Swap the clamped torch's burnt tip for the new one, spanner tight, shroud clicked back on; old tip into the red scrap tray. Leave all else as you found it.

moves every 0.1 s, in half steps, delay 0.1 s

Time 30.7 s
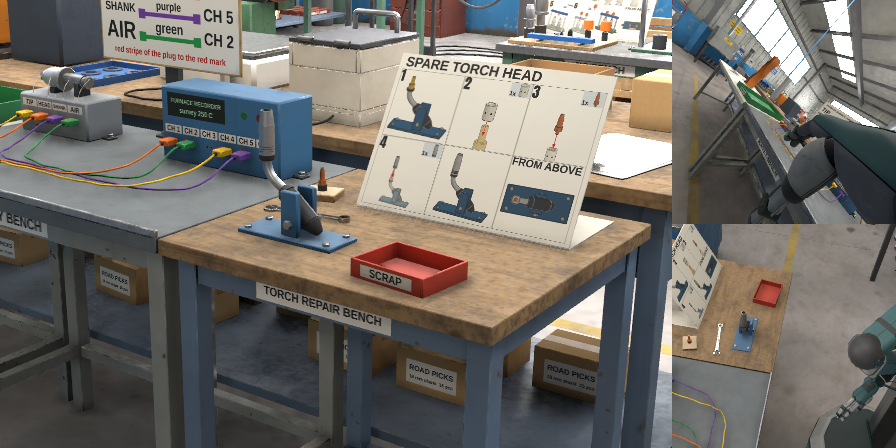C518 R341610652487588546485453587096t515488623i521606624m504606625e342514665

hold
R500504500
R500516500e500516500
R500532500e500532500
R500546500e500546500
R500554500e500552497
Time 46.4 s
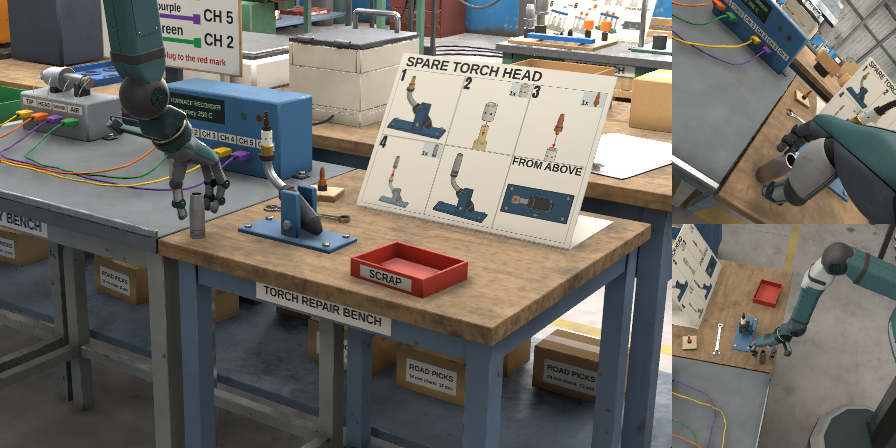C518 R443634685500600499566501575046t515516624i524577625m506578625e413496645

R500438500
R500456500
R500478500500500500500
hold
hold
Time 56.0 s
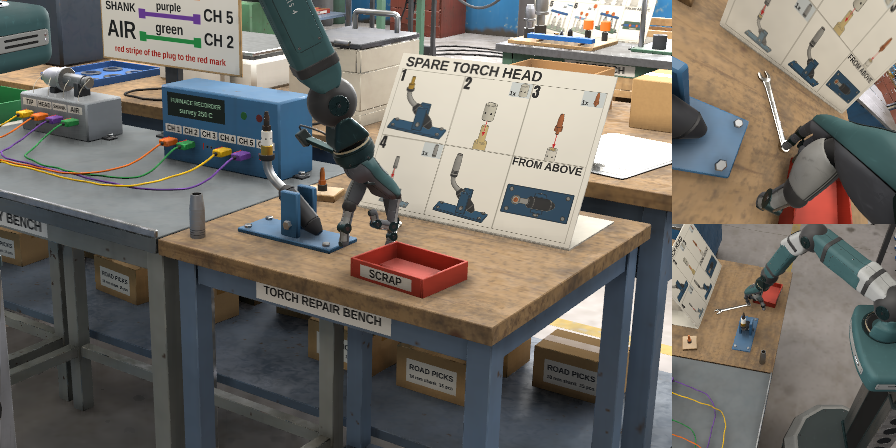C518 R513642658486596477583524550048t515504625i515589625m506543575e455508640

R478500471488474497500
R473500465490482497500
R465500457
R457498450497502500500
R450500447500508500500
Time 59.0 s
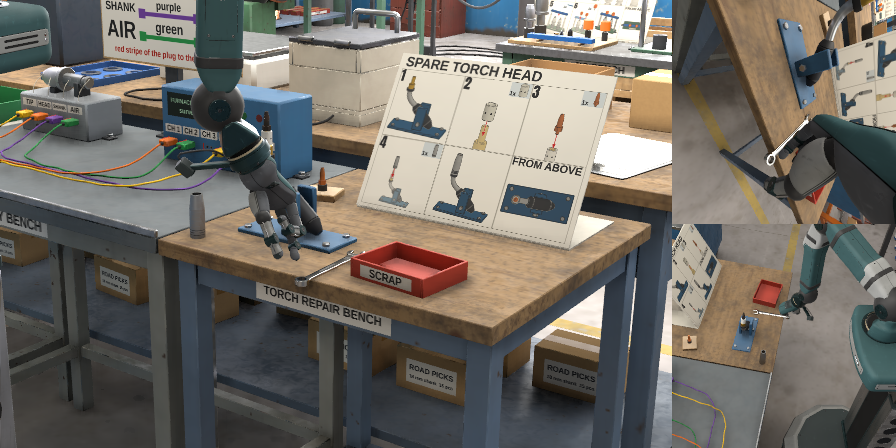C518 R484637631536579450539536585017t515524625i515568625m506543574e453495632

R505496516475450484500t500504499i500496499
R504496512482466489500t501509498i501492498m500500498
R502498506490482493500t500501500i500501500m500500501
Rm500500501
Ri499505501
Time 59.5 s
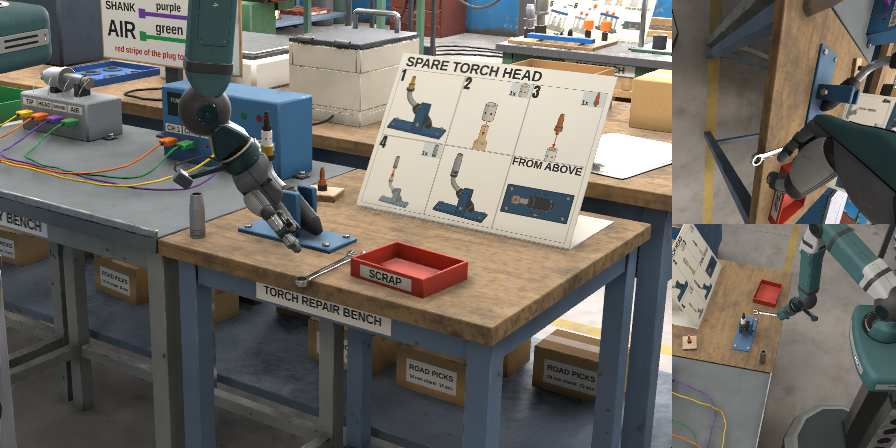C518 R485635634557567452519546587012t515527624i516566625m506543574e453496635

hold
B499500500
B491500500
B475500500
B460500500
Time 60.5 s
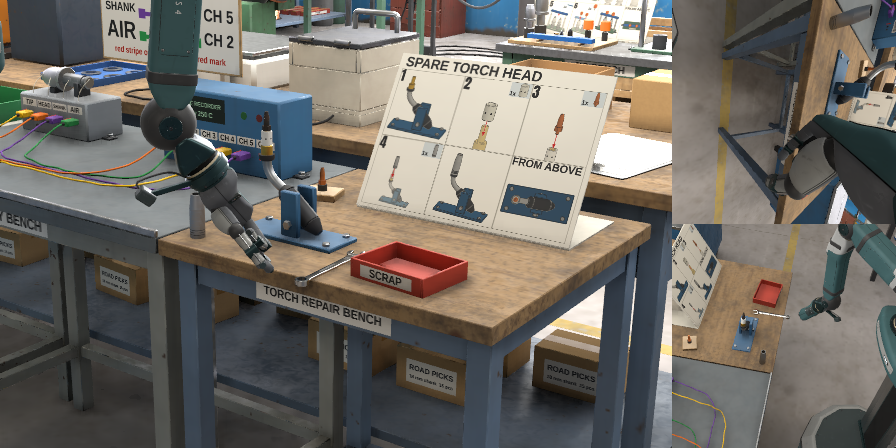C518 R474635610556567452519546587014t515526624i515567625m506543574e443496611

hold
hold
hold
hold
hold
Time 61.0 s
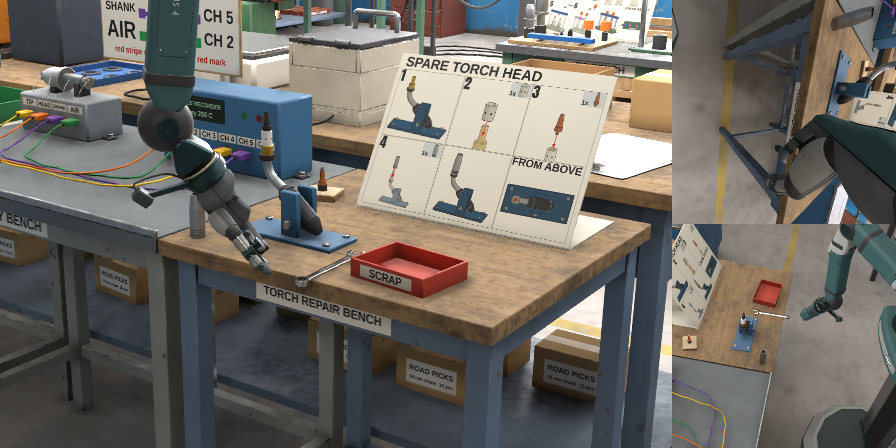C518 R475635610556567452519546587014t515526624i515567625m506543574e443496611

hold
R501504504495490496500
R502510506486476491500
R505520514474456482500
R508528521464440475500
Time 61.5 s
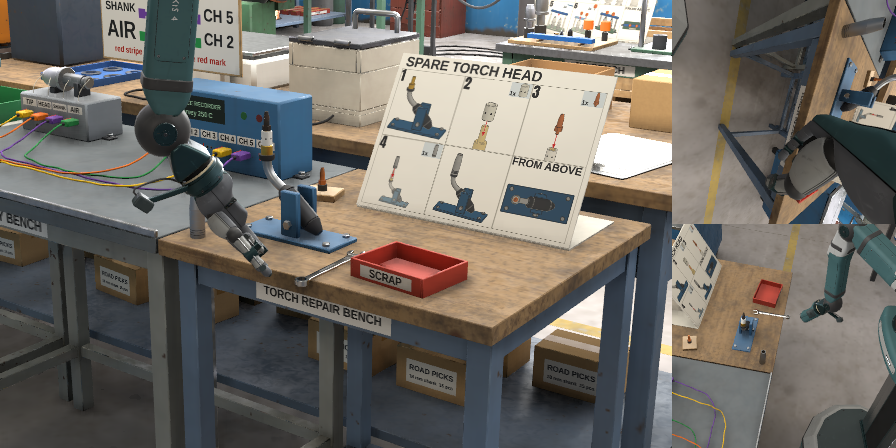C518 R476637612568559456508554584014t515526624i515567625m506543574e444500613

R510534523454430469500
R512534523449428466500
R514536525445428464500
R515536524441430462500
R515534524441436462500
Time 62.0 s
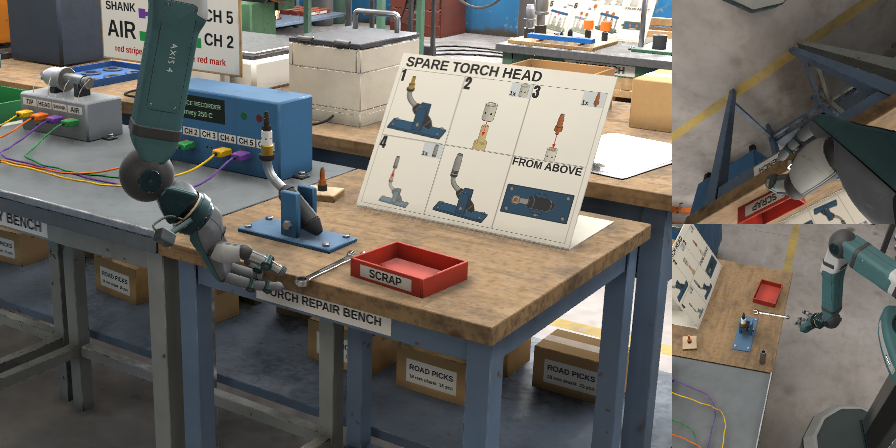C518 R480645620598520492486587547014t515526624i515567625m506543574e445520617

R514532522445444464500
R512524516457460473500
R507514510471474482500
R504506505486488491500
hold
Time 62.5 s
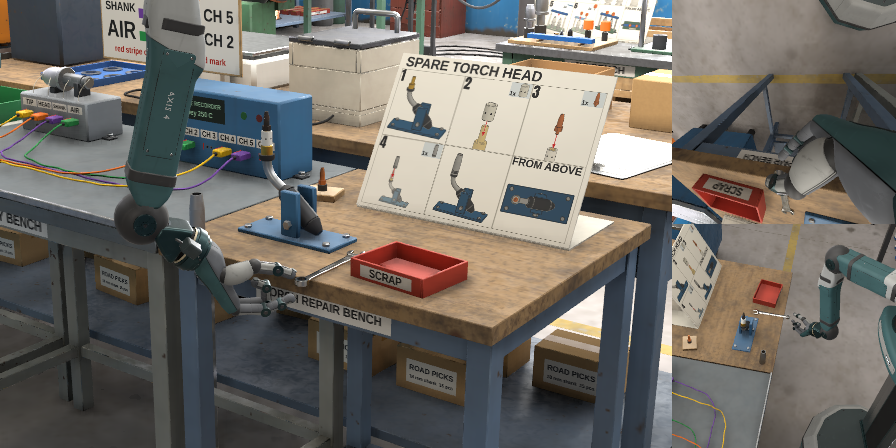C518 R483649624598500521497599512014t515526624i515567625m506543574e444532618

hold
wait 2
R507500510500498500500
R513500520500496500500
R518500527500496500500
R518502527500496500500
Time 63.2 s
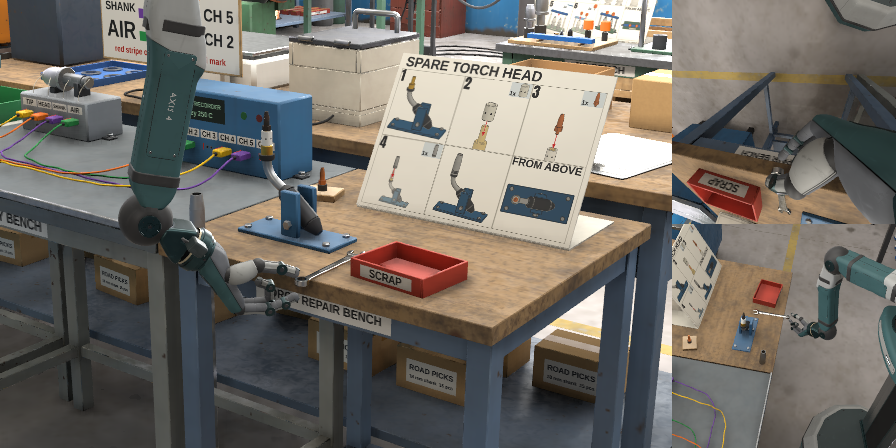C518 R485650628597500523497599512014t515526624i515567625m506543574e444532619

R512510519
R504518509500498500500
R500514503
R497506502
R486500508500498500500
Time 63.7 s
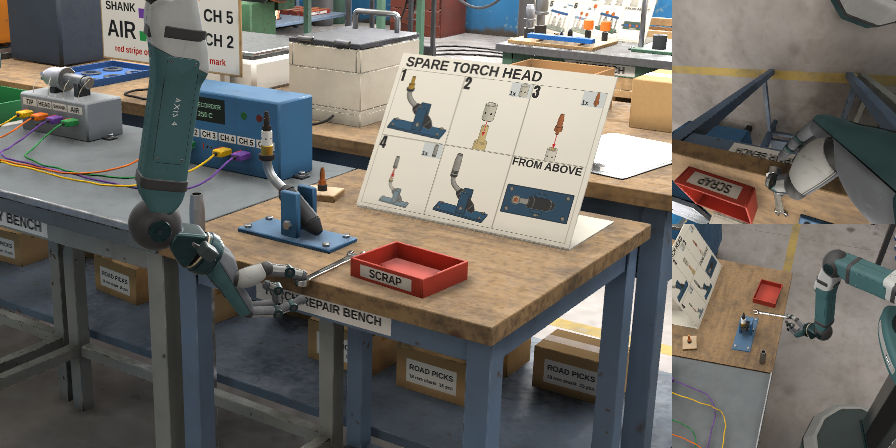C518 R487652631597500524497599512014t515526624i515567625m506543574e443534620

R473500518500494500500
R457500530500490500500
R448500537500488500500
R442500539500486500500t500501500
R442500539500484500500
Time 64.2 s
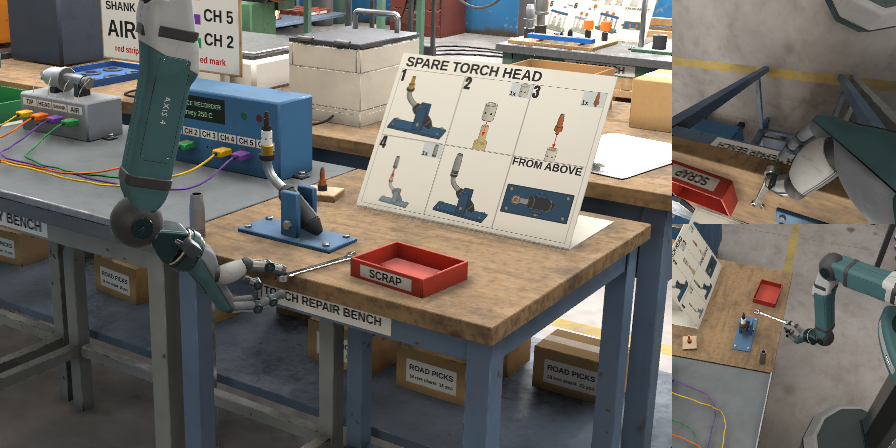C518 R476652638594500533495599512015t515526625i515567625m506543574e440535627

R451500535500486500500
R464498525500490500500i500496500
R482494513
R496490505i500496500
R504488502i500496500
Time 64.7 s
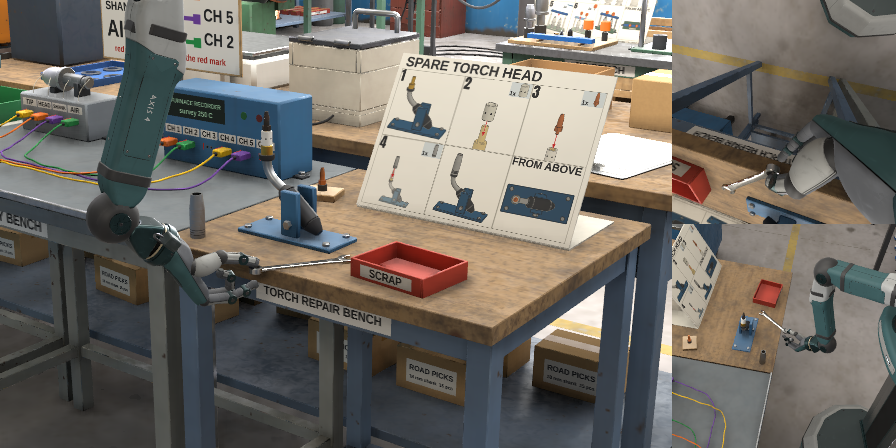C518 R468651644592501539495599511012t515526625i515563625m506543574e437535632

R504488499i500496500
Ri500495500
R502496499i501495500
Ri501495500
Ri501495500
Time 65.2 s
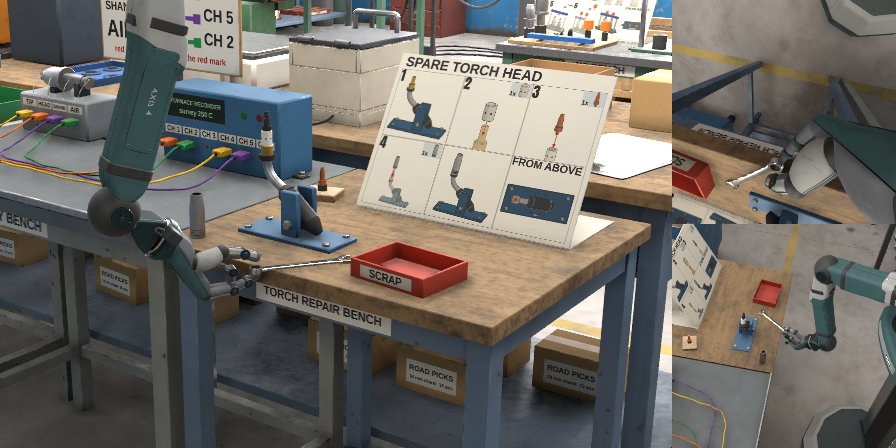C518 R469649643592501539495599511009t515527625i516557626m506543574e438533632

Ri500495500
Rt500502500i500496500
Rt500511498i501492497m500500499
Rt502522493i504481490m500500497
Rt503531487i506473483
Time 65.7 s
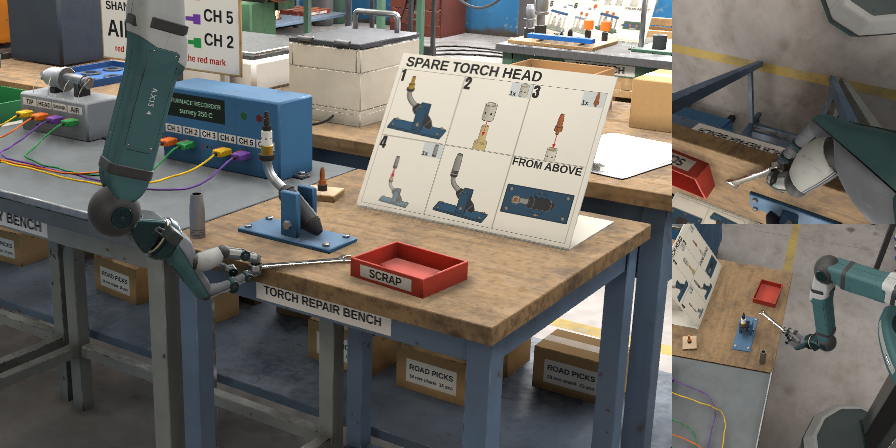C518 R469649643592501539495599511000t515535623i517547623m506543573e438533632

Rt504529486i506475483m500500497
R500500500i506474484m500500497
Rt503526488m500500497
Rt503526488i506473484m500500497
Rt503527487m500500497
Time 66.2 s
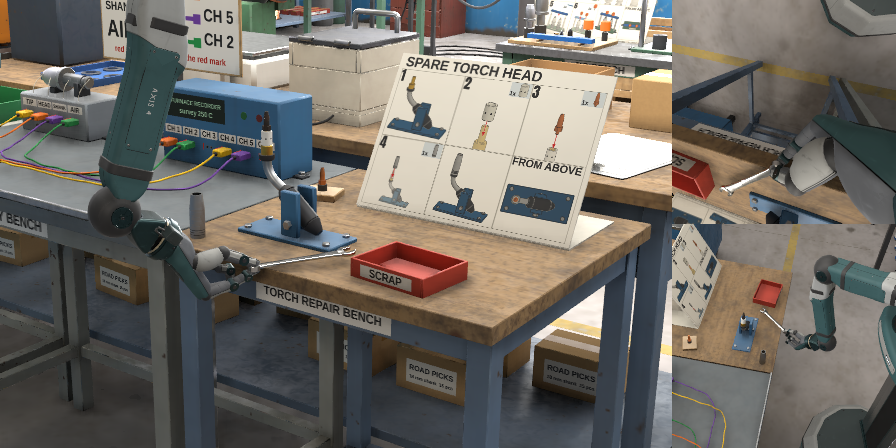C518 R469649643592501539495599511000t516537622i518546623m506544568e438533632

hold
Ri506473483m500500497
hold
R500498500
R500494500m500501498
R500486500
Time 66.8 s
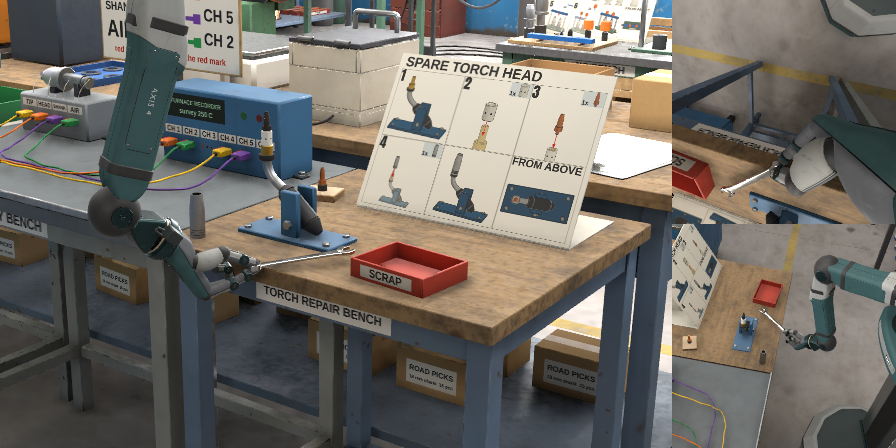C518 R469649643592501539495599511000t516537622i518546623m506544564e438533632

R500478500
R500470500
R500466500
R500468500
R502474499
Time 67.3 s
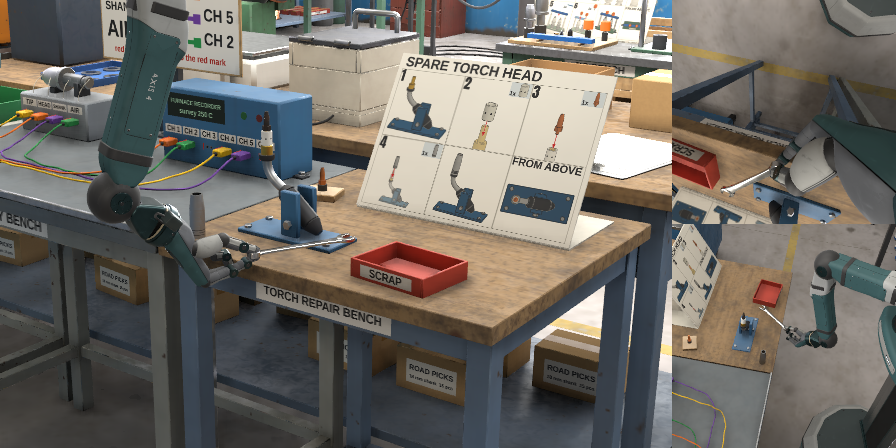C518 R469643644592501539494599511000t516537622i518546623m506545563e438526633

R502482499
R500490500
hold
hold
hold
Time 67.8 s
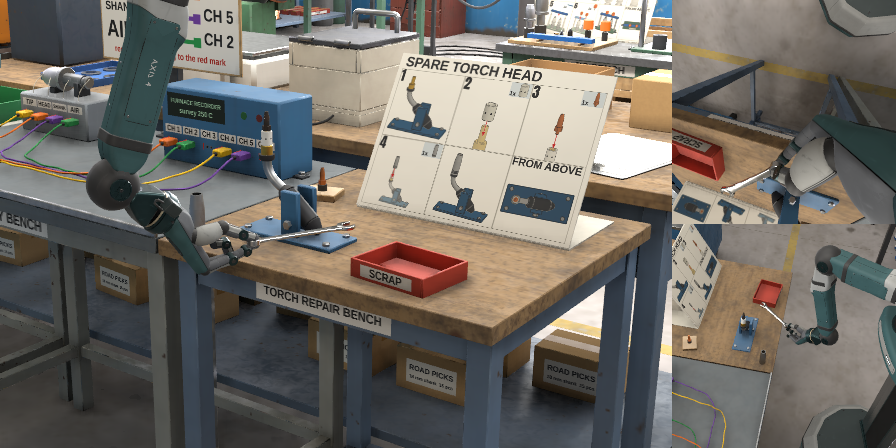C518 R469639644592501539494599511000t516537622i518546623m506545563e438523633

R496490501502500499500
R488476504502498496500
R476458511502494496500
R464444519502492496500
R453436528502488499500
R447436533500486500500
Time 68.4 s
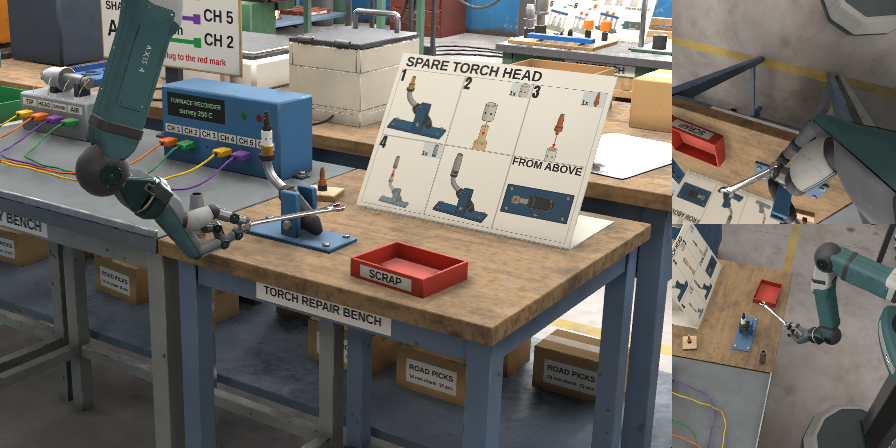C518 R463630647590499543496599512000t516537622i518546623m506545563e436514637

R443440538498482501500
R441444542497482502500
R441446545495480504500
R439450546495480504500
R441452545495480504500
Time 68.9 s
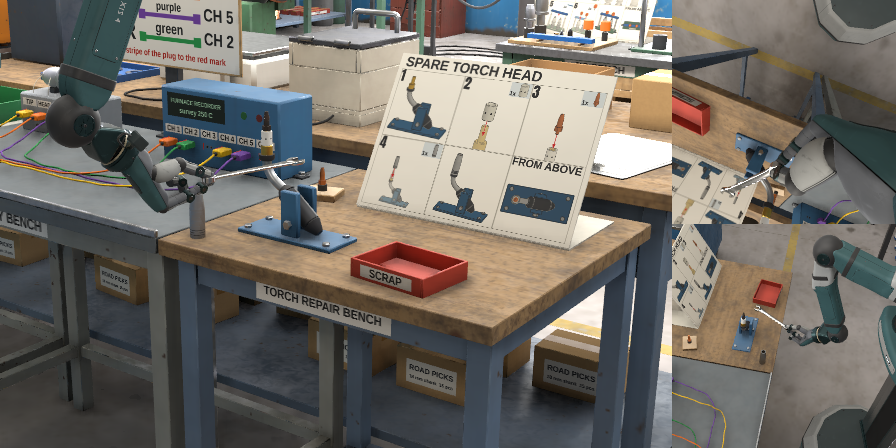C518 R448615657582503557491599508000t516537622i518546623m506545563e425498647

R446456541495482504500
R460466530495486504500
R473478520498490501500
hold
R496498505500498500500
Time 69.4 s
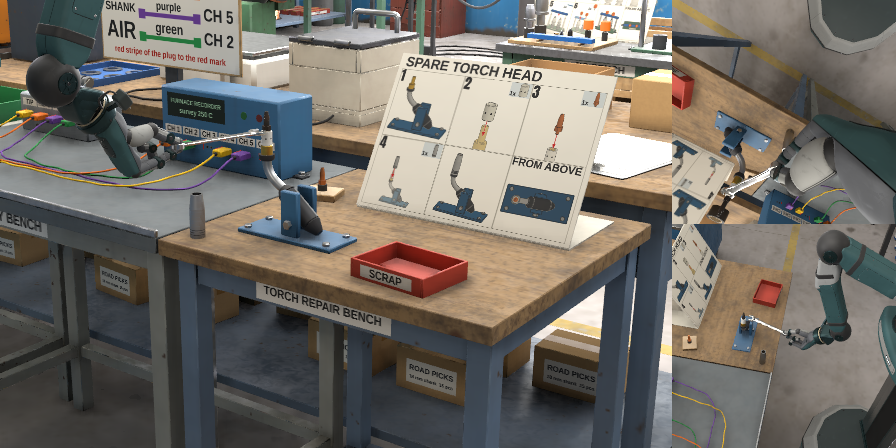C518 R437607665574507567487599504000t515537622i518546623m506545563e417488651

hold
hold
hold
R502498506
R504498509
R508498511
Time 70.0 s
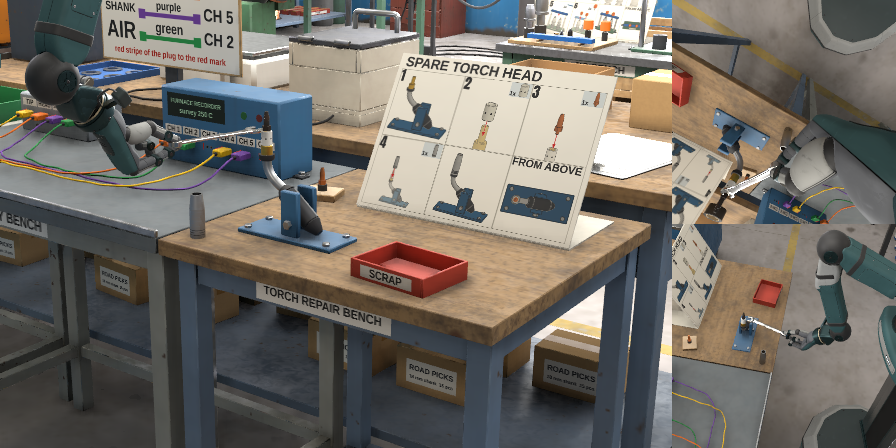C518 R437606666573508568487599503000t515537622i518546623m506545563e416488651

R508500511
R508500511
R507500510500500500500
hold
hold
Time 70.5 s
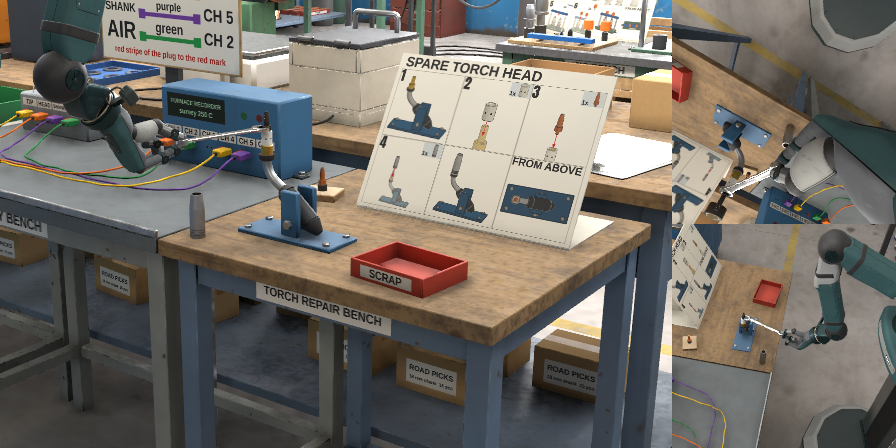C518 R439606669573508568487599503000t515537622i518546623m506545563e416487650

R502500496
R507500492500502500500
hold
hold
hold
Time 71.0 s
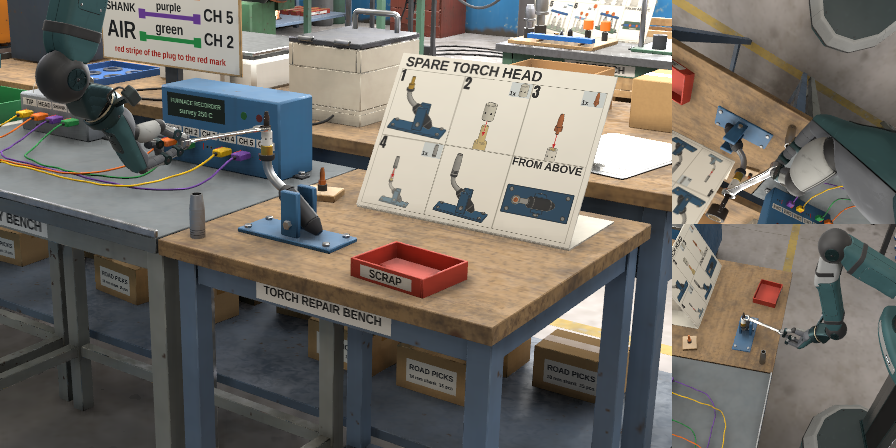C518 R440606668574508567486599503000t515537622i518546623m506545563e416487650

R504500502
R509502506
R510504507
R509504506500502500500
R509502498
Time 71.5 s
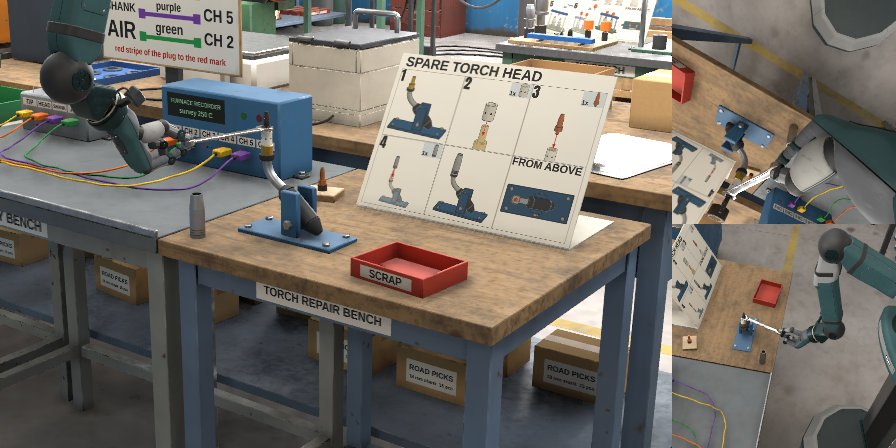C518 R442607669574508566486599503000t515537622i518546623m506545563e417487650

R513500490502504499500
R523498480502508499500
R532498473500512500500
R540500470500514500500t505526488i506472482
R546500468500514500500
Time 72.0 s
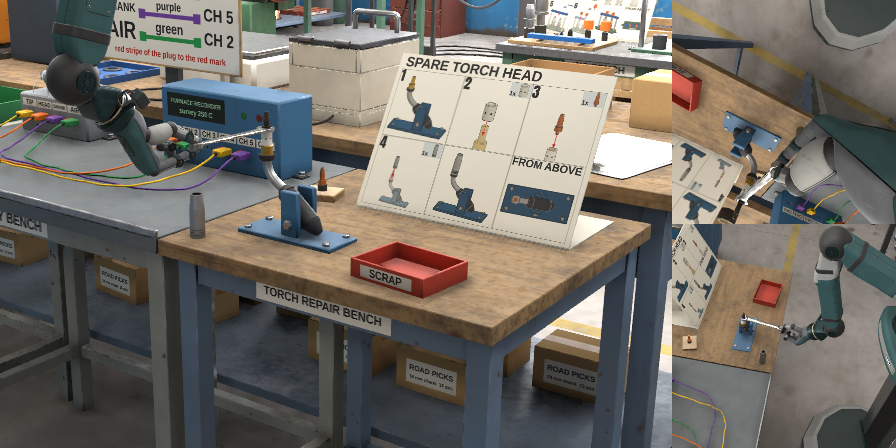C518 R447607665579507561487599505000t515538622i517547623m506545563e421487646

R551500471500514500500
R552498476500514500500t505527488i506471482
R552498479500512500500
R552500483500512500500
R542500489
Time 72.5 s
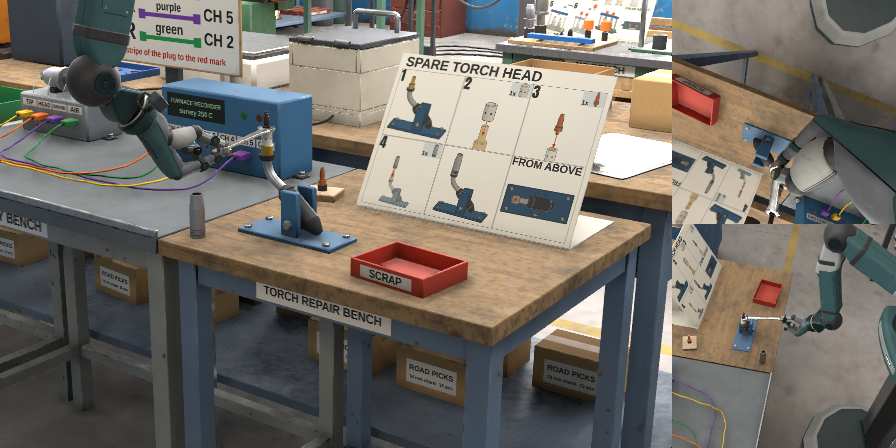C518 R459607658585507552487599506000t514538622i518546624m506545563e426486639

R530500493500506500500
R513500498t506527488i506470481
R502500499500500500500
R494500502
R493500500497498500500
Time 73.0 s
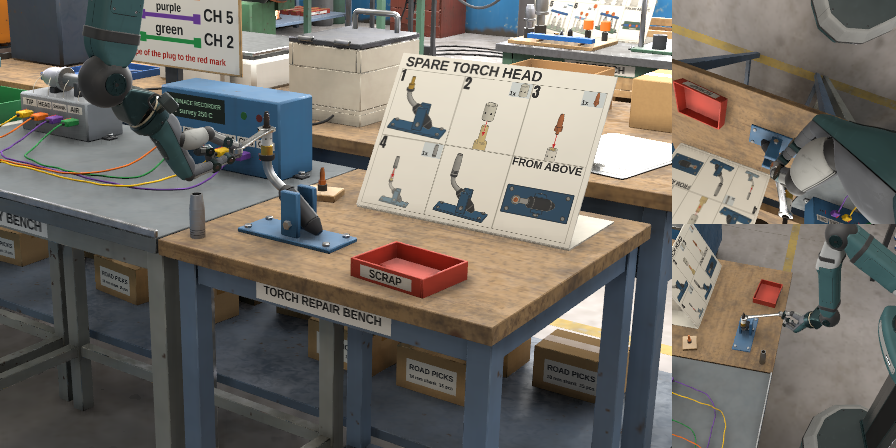C518 R461607658586507551488599507000t515537622i518546624m506545563e426486638

R495498494497500500500
R498498484500502500500
R499496476500506500500
R501496472500506500500
R502496473500506500500
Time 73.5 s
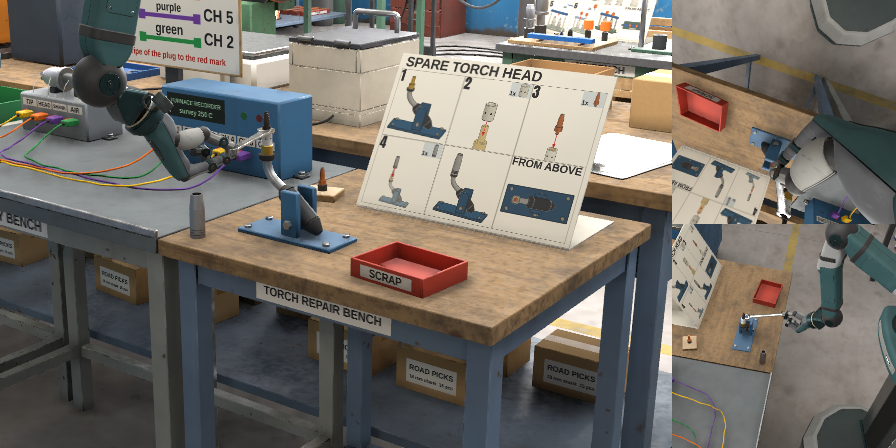C518 R460606654587507549488599507000t515537622i518546624m506545563e427486637

R502496479
R500498487500502500500t508529487i506471481
R501498494500502500500
hold
hold
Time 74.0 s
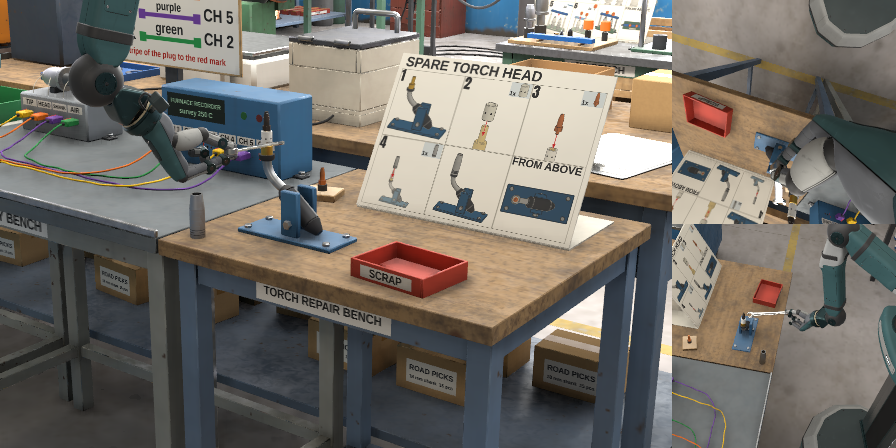C518 R461606651588508547488599507000t513537623i518546624m506545563e428485635

hold
R506510495502502499500
R518524487502506496500
R532544476504510495500
R545560466504514495500t509529487
R551570461505514494500
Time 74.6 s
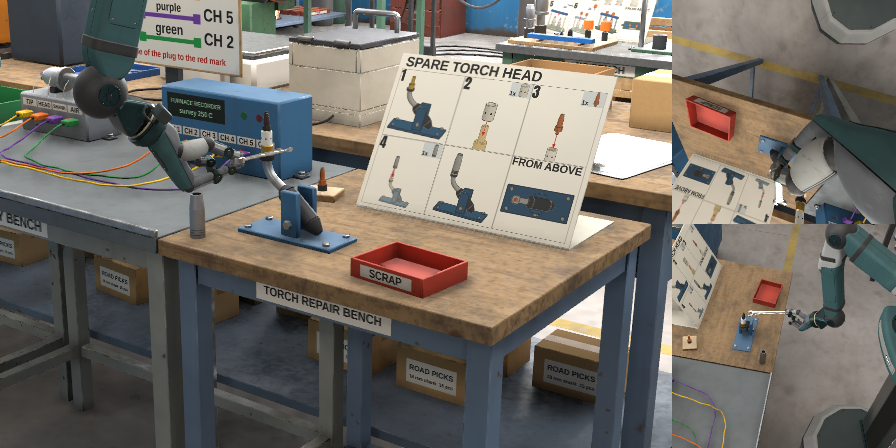C518 R465612647590505543491599509000t513537623i518546624m506545563e434496633

R554574459504516492500
R554574459502514493500
R551576459504514495500
R548578461502514496500
R543578465502512499500
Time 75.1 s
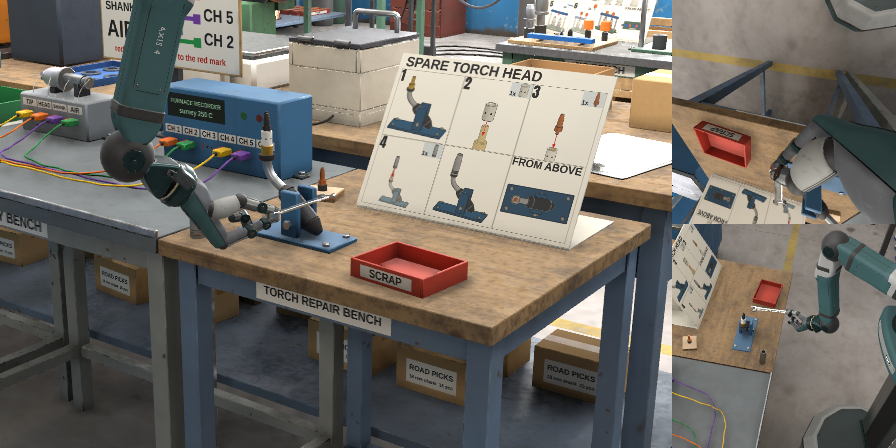C518 R479631636595498531498599513000t514537623i518546624m506545563e442518625

R532566476500508500500
R520552483500506500500t510529486
R510540493
R505534496
R502530499
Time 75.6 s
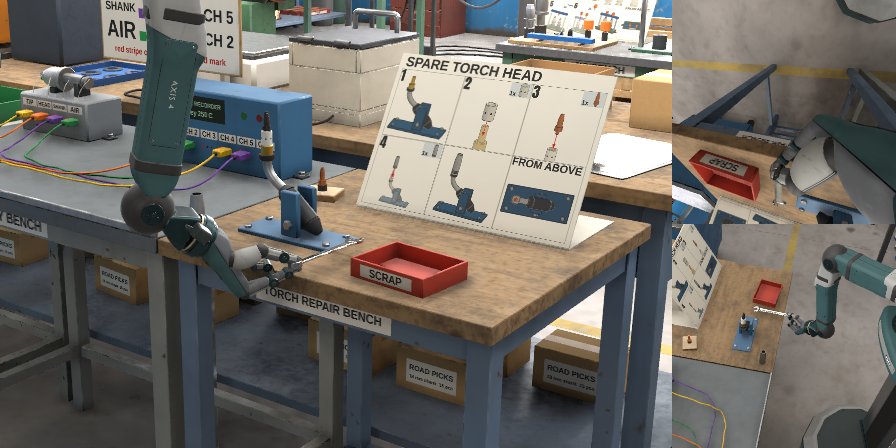C518 R486646632597497525500599513000t514537623i518546624m506545563e443531621

R499524498t508523491i505477487
R499514498t502508498i501492497
Rt500499500i500501500
Rt500498500i500503500
Rt500497499i499507501
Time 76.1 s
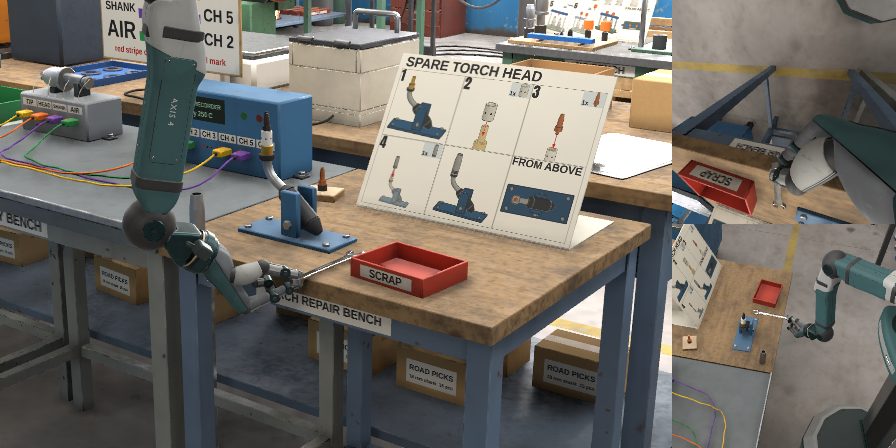C518 R486650631597497525500599513000t514533624i517547624m506545563e442535621

Rt501490500i499519501m500499505
Rt501488500i497525500m500498507
Rt501493501i498524498m500499508
Rt501502501i499507499m500500506
Ri500498501m500501504
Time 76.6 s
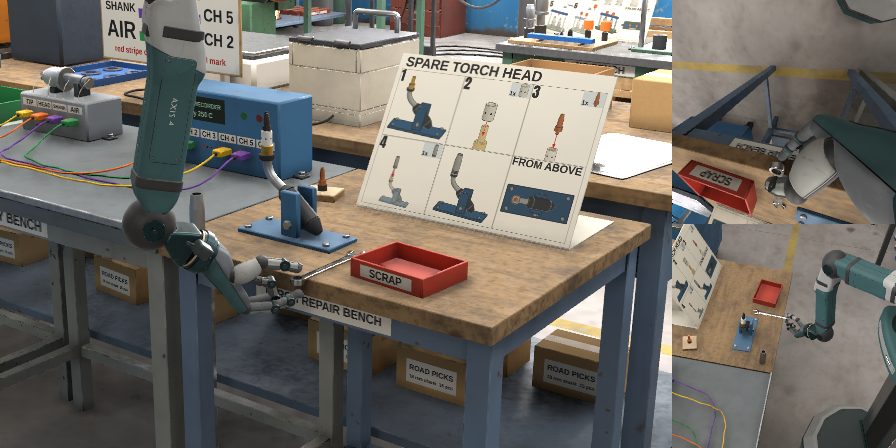C518 R486650631597497525500599513021t515522624i515573624m506543571e443535621

Ri500494501
Rm500500502
Rm500500501
hold
hold
R494498492498502501500
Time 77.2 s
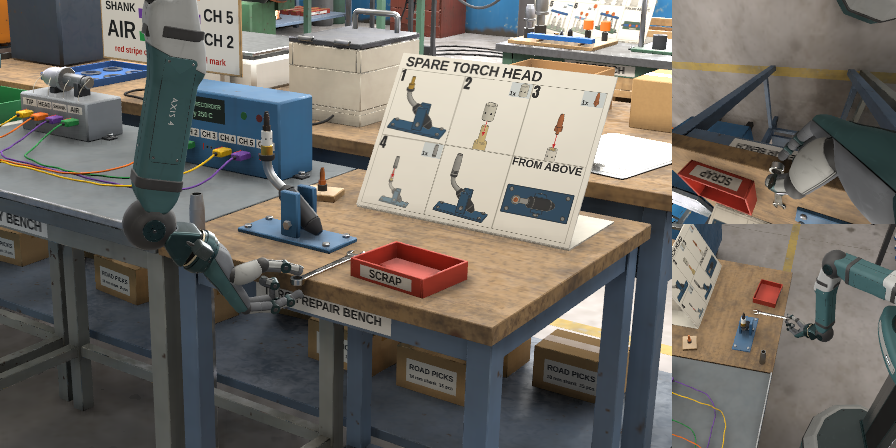C518 R486650631597497525500599513014t516526625i515567625m506543574e443534621

R487498482
R477496470500506503500
R471496462499506506500
R473494465498506504500
R482496473498504501500
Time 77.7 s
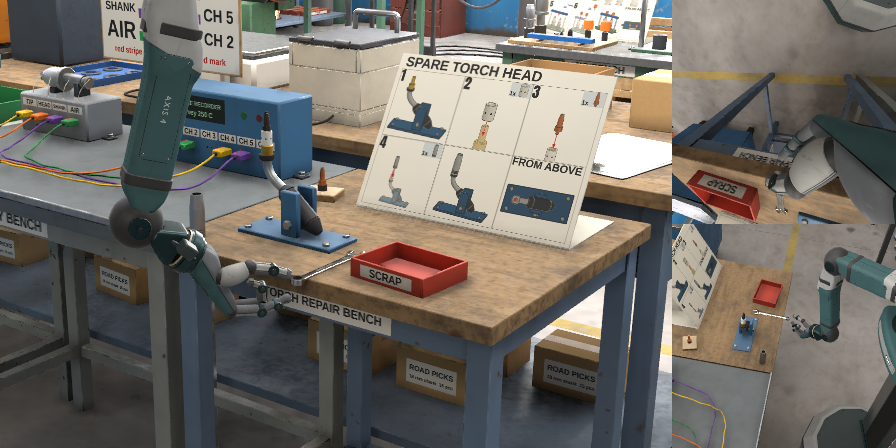C518 R480649624598500521497599512014t516526625i515567625m506543574e444533618

R491498484
R496500495500502500500
hold
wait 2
Rt499496500i500506501m500500504
Rt499484502i501517502m499505523
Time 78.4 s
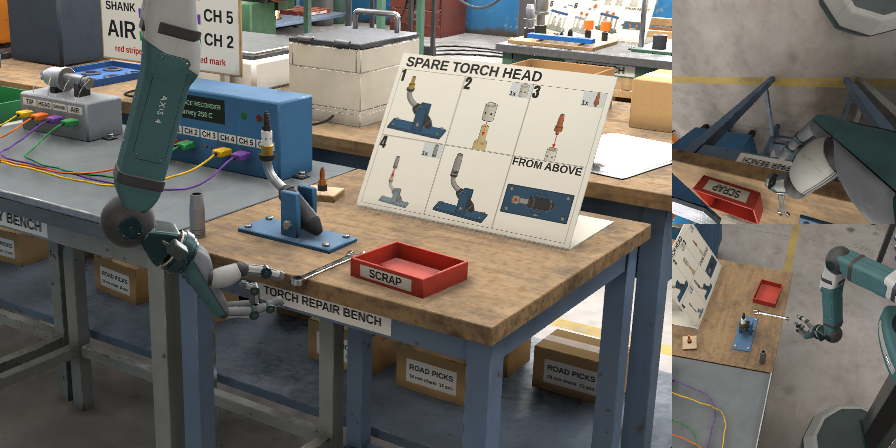C518 R479649622598500520497599512016t515526625i515569626m506543575e444533617

Rt499471501i504528501m498528544
Rt500469498i506527498m498549544
Rt501477496i506520497m501556526
Ri505511497m503533507
Rm502518500
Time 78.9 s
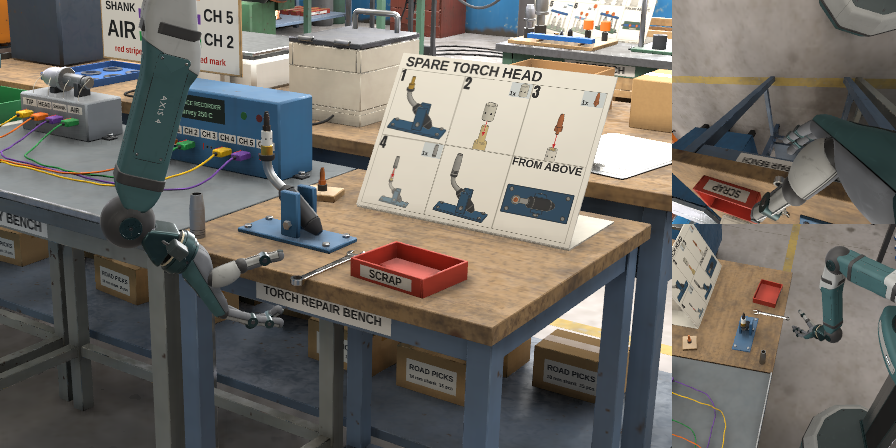C518 R479649622598500520497599512096t515490623i522605625m506599626e444533617

Rm501507499
Rt500499500
hold
hold
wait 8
R500498500501502502500t500503501i501502500m500499500
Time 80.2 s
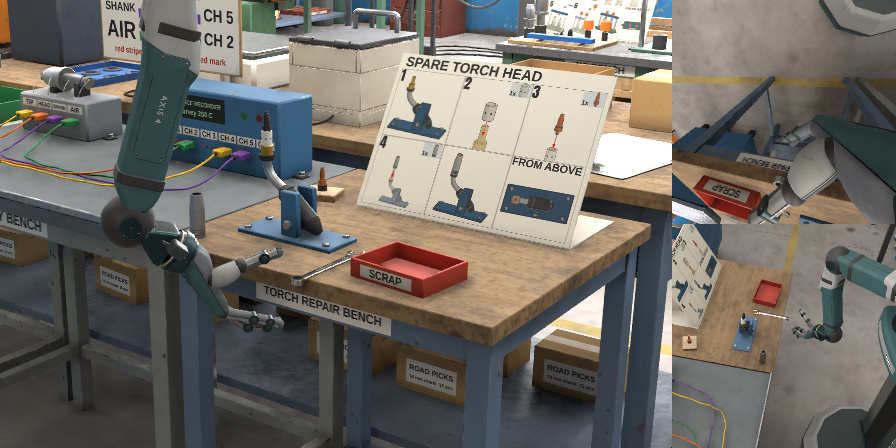C518 R479649622598500520497599512096t515488623i523601626m507606625e444533617

R496492508510506507500t500517502i501491500m500488500
R490480517522514516500t500516501m500488500
R484462532540528530500t500512500i500490499m500488500
R478446544554542542500t500509499i500491499m500488500
R475436554560554550500t500513500i500489500m500488500
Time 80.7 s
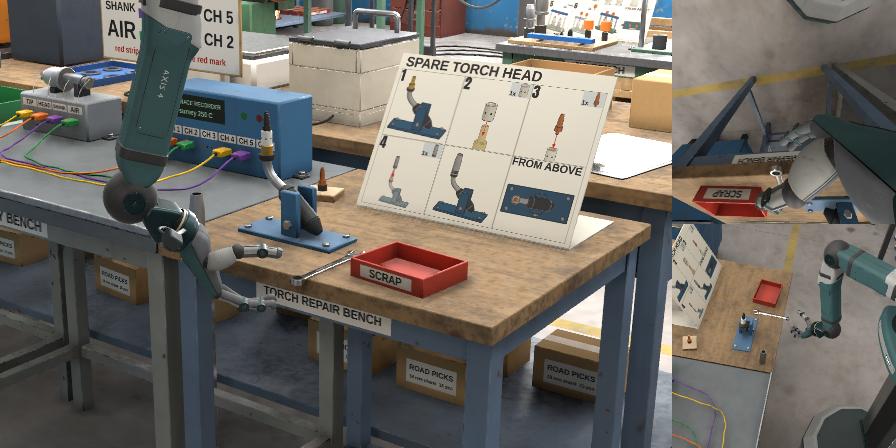C518 R476643627599517503483590539069t515506624i524589625m506590625e443519623

R475432559560562553500t500514500i500487500m500488500
R480432563557568555500t500512500i500488500m500488500
R485432566553572553500t500509500i500489500m500488500
R495434569547578552500t500506499i499497500m500496499
R500438570541582551500t500501500i500497500m500496500
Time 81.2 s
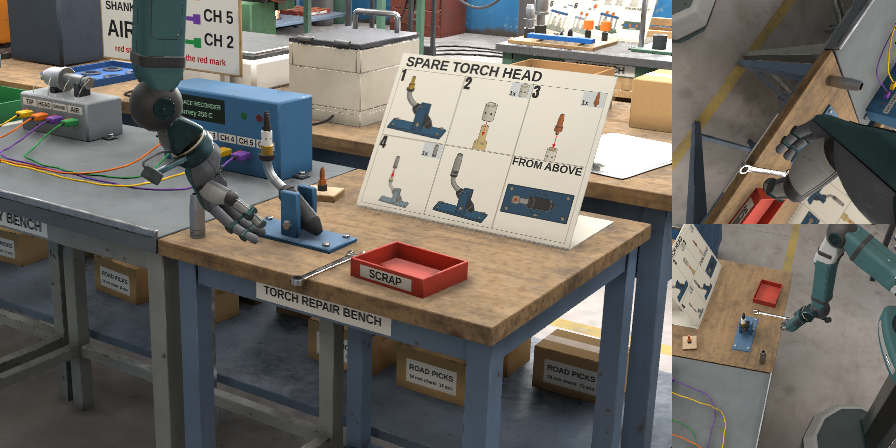C518 R471628641570565470490550586035t515523624i524572625m506573625e433489630

R506440571539586551500t500506499i500495499m500496499
R510442573535588546500t501517496i499489498m500490498
R513444573531590544500t500504500i500498500m500498500
R513446570525592544500t500494501i500504501m500502501
R512448569523594540500t499490502
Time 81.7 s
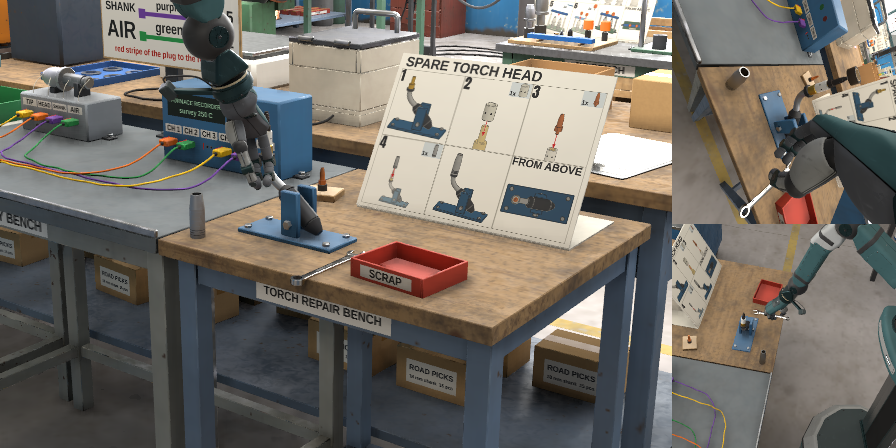C518 R471614659506593463545530584024t516529623i523568625m506568625e425476631

R512450566519596538500
R511450564515596536500
R510452563511598534500
R509452561508600531500
R509452561504600529500
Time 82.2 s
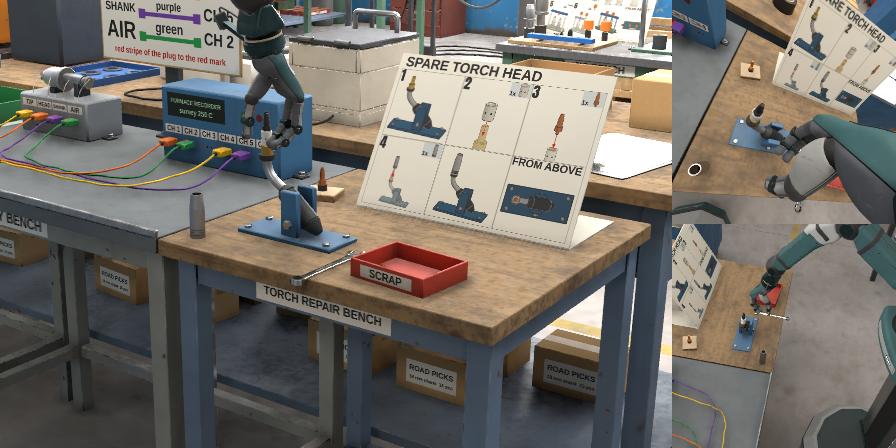C518 R472601676456589494585544527032t515524624i523571625m506570625e423476634

R506452561500600527500
R503454560495596524500
R501462552494584519500
R500474540494566512500
R501490524496542508500
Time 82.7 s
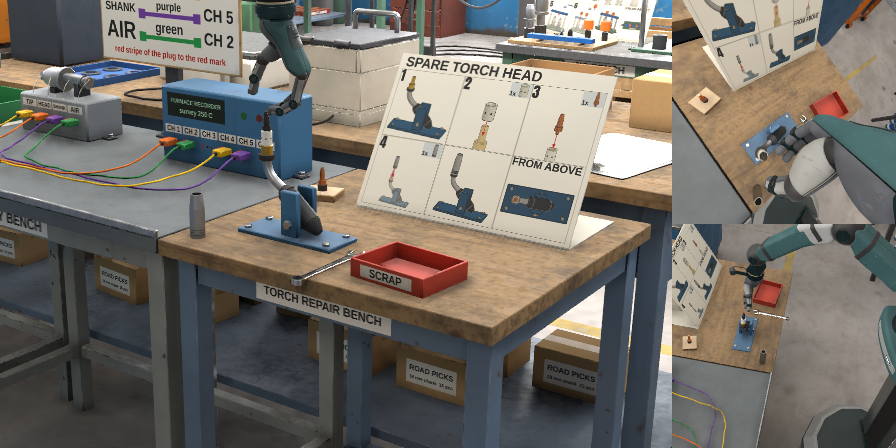C518 R472590691449580531570559461032t515524624i523571625m506570625e421478639

R501502514496522505500
hold
R498504501500502500500
R500500500
hold
